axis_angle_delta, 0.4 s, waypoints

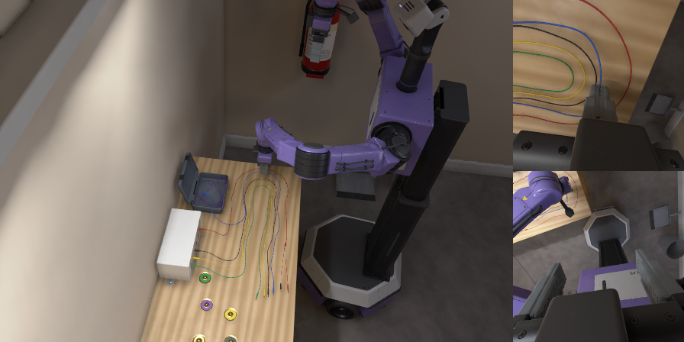R 356 43 523, 0 0 -100, 0 -100 0, 94. L 468 169 47, 0 0 -100, 14 -99 0, 1. Base. Camera 290 1276 1333, 12 -64 -76, -97 -24 5

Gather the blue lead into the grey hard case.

right position: 0.0 0.0 0.0
left position: 0.3 3.6 15.9; rotation: -0.04 -0.54 0.84 25.9; gripper: 0.0
base: 0.0 0.0 0.0
